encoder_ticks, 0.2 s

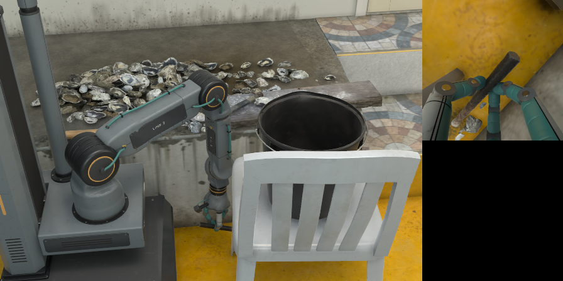R joints -30 73 106 -2 7 -68, 411 203 93, -8 -5 -100, -11 99 -4, 9, tips 0 -20 146, 2 7 145, -7 7 143. Torso joints 12. Camera 294 -1275 1526, 6 81 -58, 100 -9 -2
1706,2877,3256,2027,2130,1274,9,0,-20,146,2,7,145,-7,7,143,12

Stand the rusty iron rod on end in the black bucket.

1708,2834,3294,2021,2141,1271,20,0,8,130,-25,-14,117,16,-9,123,12
